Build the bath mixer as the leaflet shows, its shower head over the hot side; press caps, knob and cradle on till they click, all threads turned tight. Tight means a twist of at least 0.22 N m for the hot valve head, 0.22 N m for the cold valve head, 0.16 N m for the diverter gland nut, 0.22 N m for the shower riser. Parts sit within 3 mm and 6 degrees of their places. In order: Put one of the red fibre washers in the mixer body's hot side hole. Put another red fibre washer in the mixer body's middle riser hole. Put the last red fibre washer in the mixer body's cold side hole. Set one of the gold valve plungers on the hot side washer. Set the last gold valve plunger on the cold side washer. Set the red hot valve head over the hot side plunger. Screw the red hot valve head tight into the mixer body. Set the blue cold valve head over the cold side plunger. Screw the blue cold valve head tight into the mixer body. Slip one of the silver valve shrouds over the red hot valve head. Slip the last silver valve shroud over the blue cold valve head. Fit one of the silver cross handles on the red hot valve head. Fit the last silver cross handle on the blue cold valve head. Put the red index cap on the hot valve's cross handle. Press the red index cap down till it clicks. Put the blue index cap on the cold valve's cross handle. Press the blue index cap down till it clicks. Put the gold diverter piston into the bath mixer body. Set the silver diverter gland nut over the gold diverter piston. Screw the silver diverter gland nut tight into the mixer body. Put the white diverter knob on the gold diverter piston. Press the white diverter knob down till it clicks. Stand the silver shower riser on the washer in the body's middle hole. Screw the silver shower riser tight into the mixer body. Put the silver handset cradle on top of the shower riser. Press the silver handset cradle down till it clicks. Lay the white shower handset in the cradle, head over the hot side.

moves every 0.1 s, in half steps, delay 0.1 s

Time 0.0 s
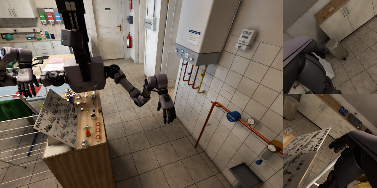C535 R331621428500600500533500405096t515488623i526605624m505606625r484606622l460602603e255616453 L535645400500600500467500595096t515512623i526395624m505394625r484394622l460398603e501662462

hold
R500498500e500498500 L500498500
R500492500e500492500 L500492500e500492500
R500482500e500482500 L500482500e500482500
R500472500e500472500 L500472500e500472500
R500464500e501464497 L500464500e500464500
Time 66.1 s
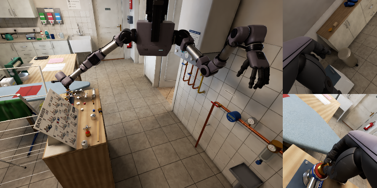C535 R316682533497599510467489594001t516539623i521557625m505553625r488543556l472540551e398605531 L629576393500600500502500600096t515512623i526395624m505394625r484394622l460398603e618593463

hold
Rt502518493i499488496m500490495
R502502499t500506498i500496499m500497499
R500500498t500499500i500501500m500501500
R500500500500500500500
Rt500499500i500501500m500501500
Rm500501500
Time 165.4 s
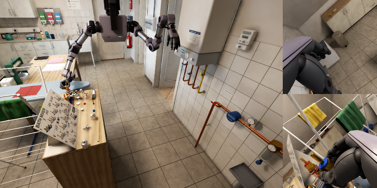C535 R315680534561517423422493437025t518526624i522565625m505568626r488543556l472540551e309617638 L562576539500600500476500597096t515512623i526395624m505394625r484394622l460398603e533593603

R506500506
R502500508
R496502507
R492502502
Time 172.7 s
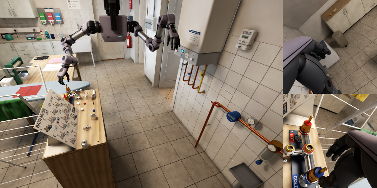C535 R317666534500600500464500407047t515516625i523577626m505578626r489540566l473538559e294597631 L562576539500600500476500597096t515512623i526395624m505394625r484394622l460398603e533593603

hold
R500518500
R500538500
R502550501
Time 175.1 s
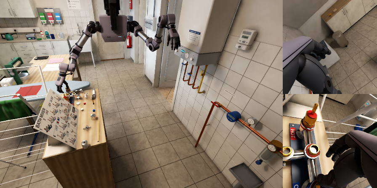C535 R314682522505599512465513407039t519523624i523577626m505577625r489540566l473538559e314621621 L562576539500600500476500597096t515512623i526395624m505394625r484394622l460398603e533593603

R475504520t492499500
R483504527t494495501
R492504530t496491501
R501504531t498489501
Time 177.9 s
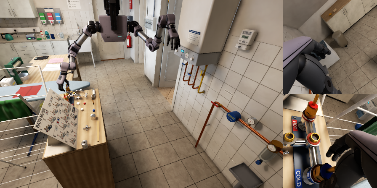C535 R316682530505599513465514407052t513510625i523577626m505577625r489540566l473538559e310618628 L562576539500600500476500597096t515512623i526395624m505394625r484394622l460398603e533593603

R513502480t502505500
R507500476t501506500
R496500475t500509500
R488498477t499509499
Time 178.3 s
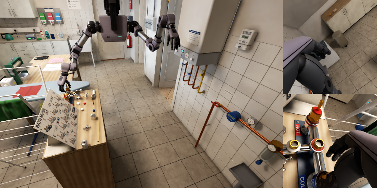C535 R318683525506599513465514407051t517511625i523577626m505577625r489540566l473538559e315622624 L562576539500600500476500597096t515512623i526395624m505394625r484394622l460398603e533593603

R479500484t498509499
R472500489t496510499
R467500498t494508499
R468500507t492504499
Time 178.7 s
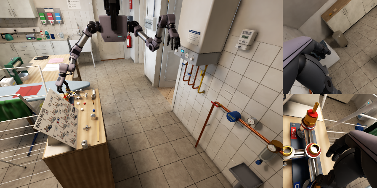C535 R314682522506599512464513407040t519522624i523577626m505577625r489540566l473538559e314621621 L562576539500600500476500597096t515512623i526395624m505394625r484394622l460398603e533593603

R479502513t492499500
Rt494495500
R497504505t495492501
Rt497490501
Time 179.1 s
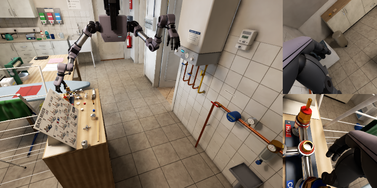C535 R311682523505599513465514407037t513525623i523577626m505577625r489540566l473538559e312619622 L562576539500600500476500597096t515512623i526395624m505394625r484394622l460398603e533593603

Rt498488501
Rt499488501
Rt500487501
Rt501486501
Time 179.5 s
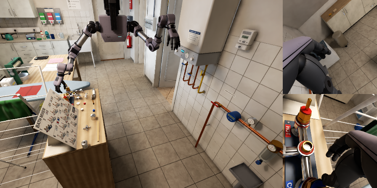C535 R311682523505599512465513407039t512523623i523577626m505577625r489540566l473538559e312620622 L562576539500600500476500597096t515512623i526395624m505394625r484394622l460398603e533593603

Rt501485501
R499504513t502483501
R496504523t502482501
R496504532t502481501
R503506536t502479500
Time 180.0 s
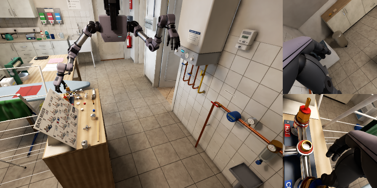C535 R309682525505599512465513407039t513523624i523577626m505577625r489540566l473538559e309617624 L561576539500600500476500597096t515512623i526395624m505394625r484394622l460398603e533593603

R515506534t504480500
R522504526
R523500515t505497500
R524502507t500509500
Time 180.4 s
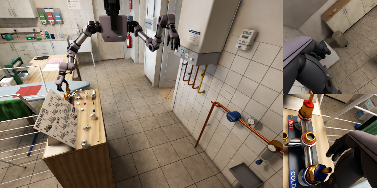C535 R312683531505599513465514407060t516502624i523577626m505577625r489540566l473538559e308616628 L562576539500600500476500597096t515512623i526395624m505394625r484394622l460398603e533593603

R524502498t499513500
R522500489t498512500
R517500482t499507500
R508500477t500505500
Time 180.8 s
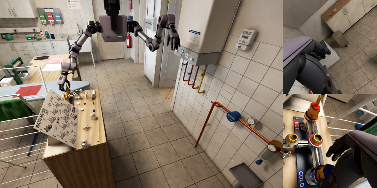C535 R317683530505599513465514407050t515512624i523577626m505577625r489540566l473538559e312621627 L562576539500600500476500597096t515512623i526395624m505394625r484394622l460398603e533593603

R512498484500490500500t500505500
R522498501497472501500t500506500
R520498521492448498500t499506500
R504498537490422497500t499502500
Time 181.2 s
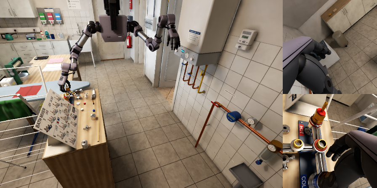C535 R321683528503599512477512403045t515517625i523577626m505577625r489540566l473538559e311619628 L562576539500600500476500597096t515512623i526395624m505394625r484394622l460398603e533593603

R487496536488410498500t500499500
R483494522488414498500
R485496515489422496500
R488496509490434497500t500499500
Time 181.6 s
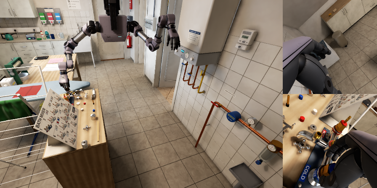C535 R319682534499600506530506405045t515517625i523577626m505577625r489540566l473538559e299604629 L562576539500600500476500597096t515512623i526395624m505394625r484394622l460398603e533593603

R492496507493450496500
R498496503497472498500
R500498500498490499500
hold
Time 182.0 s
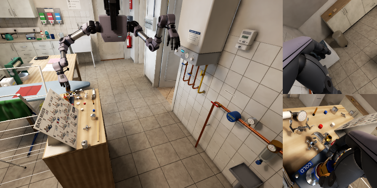C535 R317682535500600500563500422046t515517625i523577626m505577625r489540566l473538559e294595624 L562576539500600500476500597096t515512623i526395624m505394625r484394622l460398603e533593603

hold
R497498485504518500500
R498500471506534501500
R508502477504536500500
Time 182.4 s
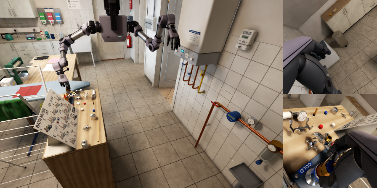C535 R317681533500600501557501418046t515517625i523577626m505577625r489540566l473538559e296599624 L562577539500600500476500597096t515512623i526395624m505394625r484394622l460398603e533593603

R517502491504532500500
R521500491503530502500
R524500486502530501500t502505500
R518500480502528501500t502508500
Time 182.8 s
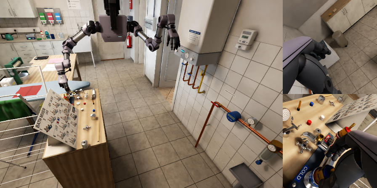C535 R319682531500600505538505408051t513511625i523577626m505577625r489540566l473538559e299605627 L561577539500600500476500597096t515512623i526395624m505394625r484394622l460398603e533593603

R509500475502528501500t502510500
R501500470502528501500t501512499
R491500467503528502500t500513499
R479500472503528502500t498513499
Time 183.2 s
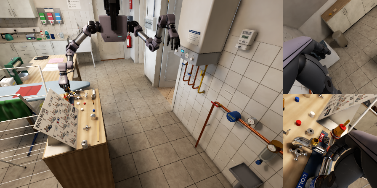C535 R322682526501600507516507402049t519513625i523577626m505577625r489540566l473538559e308615625 L562576539500600500476500597096t515512623i526395624m505394625r484394622l460398603e533593603

R469500478503528502500t495509499
R462502490503528502500
R463504497503528502500t493500499
R465504510503528502500t494496500
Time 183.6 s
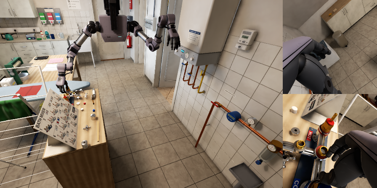C535 R317682522503600509498509400037t518525624i523577626m505577625r489540566l473538559e310617623 L562576539500600500476500597096t515512623i526395624m505394625r484394622l460398603e533593603

R470504517503528502500t495493501
R475504525506528501500t496490501
R483504530506526501500t497488501
R496504532503522502500t499487501
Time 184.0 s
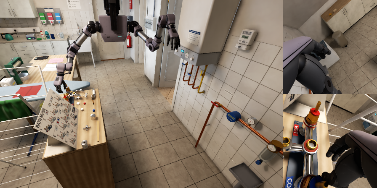C535 R311682524504599511477512403036t513526623i523577626m505577625r489540566l473538559e309616624 L562576539500600500476500597096t515512623i526395624m505394625r484394622l460398603e533593603

R506506533502514501500t500485501
R508506534500492500500t502482502
R508506534497466498500t503477502
R515506531493434496500t505476502
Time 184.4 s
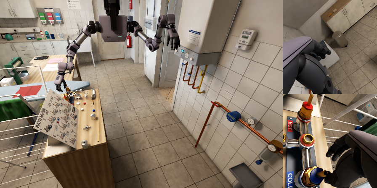C535 R310682530504599512473513405043t511519624i523577626m505577625r489540566l473538559e304611629 L561576539500600500476500597096t515512623i526395624m505394625r484394622l460398603e533593603

R519496515488412498500t503498500
R521494507488410498500t501507500
R523496508489416496500t500509500
R518496505489428496500t500506500
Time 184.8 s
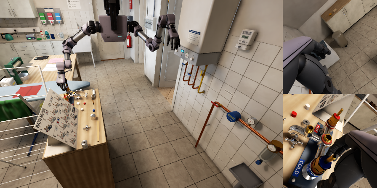C535 R314682534500600507524506403052t515510624i523577626m505577625r489540566l473538559e297602629 L562576539500600500476500597096t515512623i526395624m505394625r484394622l460398603e533593603

R513496505492442498500
R510498503494462499500
R504496500498482499500
hold
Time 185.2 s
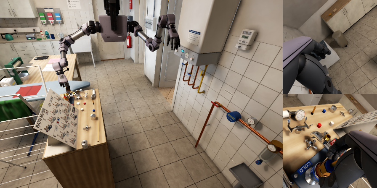C535 R317682534500600499563500422046t515516624i523577626m505577625r489540566l473538559e294596624 L562576539500600500476500597096t515512623i526395624m505394625r484394622l460398603e533593603

hold
Ri500499500
Rt500503500i500496500m500497500
Rt500504500i500495500m500496500
Rt500505500i499494500m500496500
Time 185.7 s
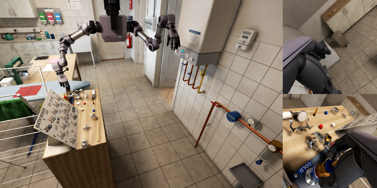C535 R317682534500600500563500422045t515516624i523576626m505576625r489540566l473538559e294595623 L562576539500600500476500597096t515512623i526395624m505394625r484394622l460398603e533593603

Rt500504500i499494500m500496500
Rt500504500i499494500m500496501
Rt500504500i499494500m500496501
Rt500504500i499494500m500495500
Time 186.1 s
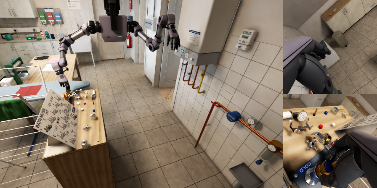C535 R317682534500600500563500422033t515521624i522569626m505571625r489540566l473538559e294596623 L562576539500600500476500597096t515512623i526395624m505394625r484394622l460398603e533593603

Rt500504500i499494500m500494500
Rt500501500i500498500m500499500
Rt501519495i499490497m500491497r500500499l500500499
Rt504536486i499482493m500484492r500500497l500500497
Rt506545478i498476490m500478489
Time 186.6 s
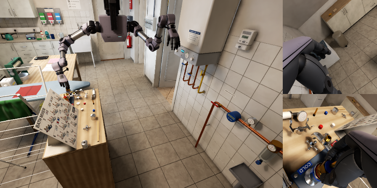C535 R317681534500600500563500422027t515524624i522564626m505567626r489540566l473538559e294596623 L562576539500600500476500597096t515512623i526395624m505394625r484394622l460398603e533593603

R500502500500514500500i498476490r500500497
R500500500500536500500t506541481m500479491r500500497l500500498
R500500500500556500500t506534486i498480492m500483493l500500498
R499500497499566502500t509538483i498478491m500480491r500500497l500500498
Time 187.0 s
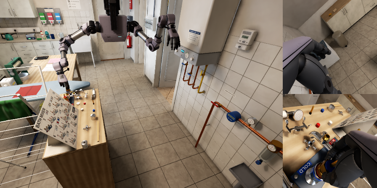C535 R317682534500600501550500413023t511527624i522563626m505567625r489540561l473538556e294597628 L562576539500600500476500597096t515512623i526395624m505394625r484394622l460398603e533593603

R499500497499572502500t512544478i498475489m500477489r500501497l500501498
R499500497499576502500l500501498
R497500496499576502500t515544478r500501497l500501498
R496500495499566502500t518544478r500501498l500501498
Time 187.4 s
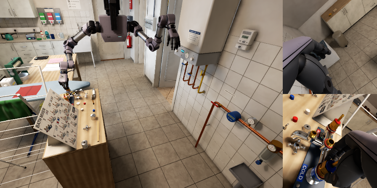C535 R318682534501600500501500400022t505527623i522561625m505567625r488541558l473539553e302609635 L562576539500600500476500597096t515512623i526395624m505394625r484394622l460398603e533593603

R490500497499548502500i498479491
hold
R488498500501510503500t513542478i499483492m500476488r500501499l500501499
hold
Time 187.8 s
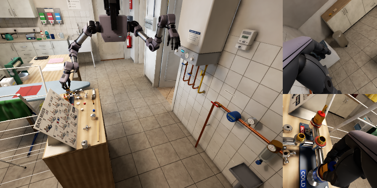C535 R318682533501600499474499403018t511529623i521557624m505566625r488542556l472540551e307615636 L562576539500600500476500597096t515512623i526395624m505394625r484394622l460398603e533593603

hold
R493498501502502501500t508525491i499490496m500486494
R496496500500500500500t501502500i500499500m500498500
Rt500499500i500501500m500501500r500499501
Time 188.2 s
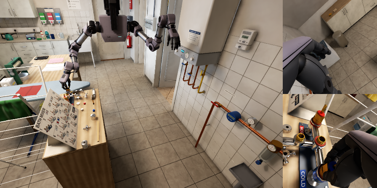C535 R319682533501600499474499403018t511529623i521557624m505567625r488543556l472540551e307615636 L562576539500600500476500597096t515512623i526395624m505394625r484394622l460398603e533593603

R495498502
Rt500500499i500501499
R496496503m500501500
R497472501t500497500i500504500m500504500
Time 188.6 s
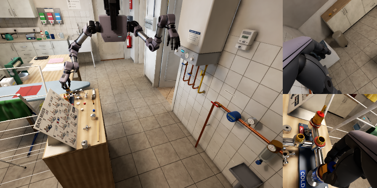C535 R318681533501600499474499404023t511526624i522560625m505568625r488542556l472540551e307615637 L562576539500600500476500597096t515512623i526395624m505394625r484394622l460398603e533593603

R498448499t502493500i501512500m500508499r500499504l500499504
R510440490502506501500t503491501i502517500m500511499r500499505
R527452481502512501500t503490501i501516501m500511500r500499506l500499504
R548486467500520500500t502491501i501511501m500509501r500499506l500499504
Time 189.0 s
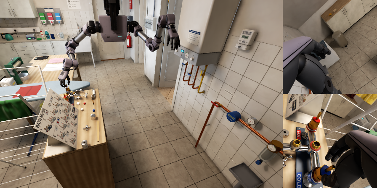C535 R318673533500600499472499404038t512520624i523571625m505576625r489541560l472539553e301608634 L561577539500600500476500597096t515512623i526395624m505394625r484394622l460398603e533593603

R559522460500526500500m500505500l500499504
R574548454501532498500t501497500m500501500l500499504
R579554448502534501500m500498500
R584556444502536501500l500499501
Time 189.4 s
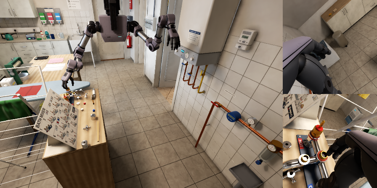C535 R332676524501600499452500412056t515512624i524582625m505584625r489540565l473538559e334635625 L562576539500600500476500597096t515512623i526395624m505394625r484394622l460398603e533593603

R591558441502538501500
R578552447501532503500
R562540459499526502500
R540528474499516502500
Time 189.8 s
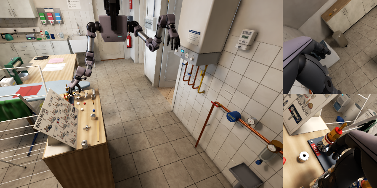C535 R347686513501600500434501425055t515512624i524582625m505582625r489540566l473537559e358640614 L562576539500600500476500597096t515512623i526395624m505394625r484394622l460398603e533593603

R519514487500508500500
hold
hold
hold
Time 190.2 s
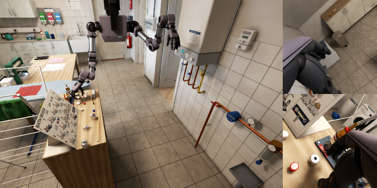C535 R352690510500600500428500431055t515512624i524582625m505582625r489540566l473537559e365640609 L562576539500600500476500597096t515512623i526395624m505394625r484394622l460398603e533593603

B502501500
B506505498
B512510495
B520516492
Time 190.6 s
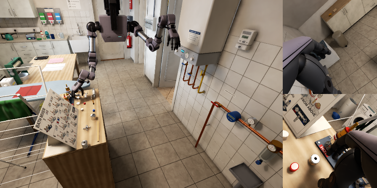C535 R353690509500600500428500431055t515512624i524582625m505582625r489540566l473537559e367640608 L563577537500600500476500597096t515512623i526395624m505394625r484394622l460398603e535593601

B527522489
B534527486
B539532484
B543535482
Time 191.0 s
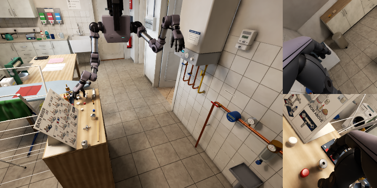C535 R359690503500600500426500433055t515512624i524582625m505582625r489540566l473537559e375640602 L569577526500600500479500598096t515512623i526395624m505394625r484394622l460398603e543593591

B548539480
B552541479
B555543478
B557545477
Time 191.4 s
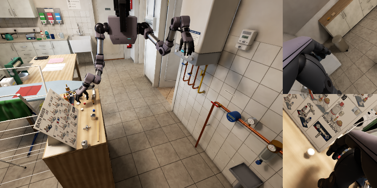C535 R371690492501600500422500437055t515512624i524582625m505582625r489540566l473537559e392640590 L582577502500600500484500599096t515512623i526395624m505394625r484394622l460398603e559593569

B556545477
B556544477
B556544477
B552542478
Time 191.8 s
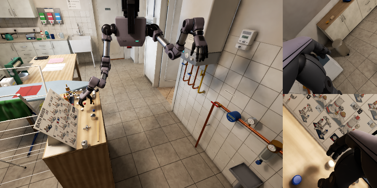C535 R385690475501600500418500443055t515512624i524582625m505582625r489540566l473537559e416640569 L597576469500600500492500600096t515512623i526395624m505394625r484394622l460398603e581593534

B549540479
B545536482
B542534483
B536529485
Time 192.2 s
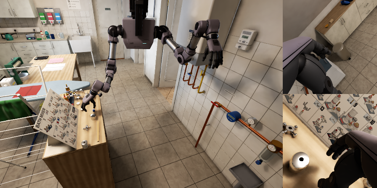C535 R396690461501600500414500448055t515512624i524582625m505582625r489540566l473537559e432640554 L606576443500600500498500600096t515512623i526395624m505394625r484394622l460398603e593593510

R499500502 B530524487
B523519491
B517514493
B510508496
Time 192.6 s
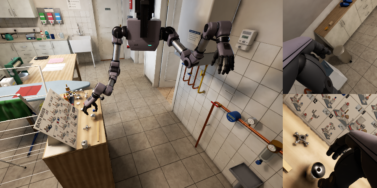C535 R401689453501600500413500451055t515512624i524582625m505582625r489540566l473537559e439640545 L611576427500600500501500600096t515512623i526395624m505394625r484394622l460398603e600593496

hold
hold
hold
hold
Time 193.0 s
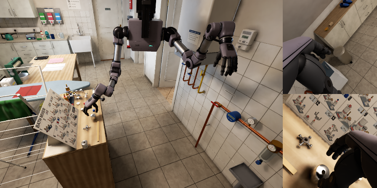C535 R402690452500600500412500452055t515512624i524582625m505582625r489540566l473537559e440640544 L611576425500600500502500600096t515512623i526395624m505394625r484394622l460398603e600593495

hold
R500518502
R500534506
R500542506
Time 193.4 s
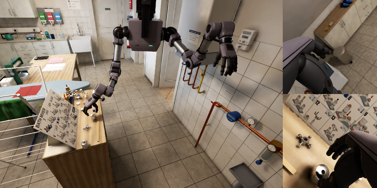C535 R402692452500600500412500452055t515512624i524582625m505582625r489540566l473537559e440640545 L611576425500600500502500600096t515512623i526395624m505394625r484394622l460398603e600593495

R501538504
R500534502
R501528502
R500516500
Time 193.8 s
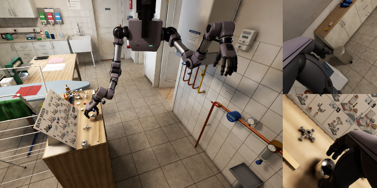C535 R402700453500600500412500452055t515512624i524582625m505582625r489540566l473537559e441640544 L611576425500600500502500600096t515512623i526395624m505394625r484394622l460398603e600593495

hold
hold
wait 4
R500500502
hold
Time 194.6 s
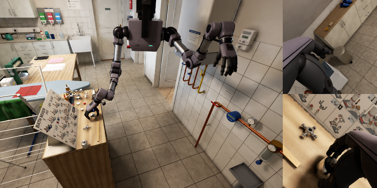C535 R402701453500600500412500452055t515512624i524582625m505582625r489540566l473537559e441640544 L611576425500600500502500600096t515512623i526395624m505394625r484394622l460398603e600593495

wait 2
Rt500502500i500498500m500498500
Rt500505500i500495500m500495500
Rm500495500
Rt500505500i500495500m500495500
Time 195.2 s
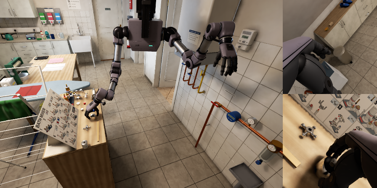C535 R402701453500600500412500452047t515516624i523578626m505578625r489540566l473537559e441640545 L611576425500600500502500600096t515512623i526395624m505394625r484394622l460398603e600593495

Rt500504500i500495500m500495500
Rt500504500i499495500m500495500
Rt500504500i499495500m500495500
Rt500499500i499494500m500498500
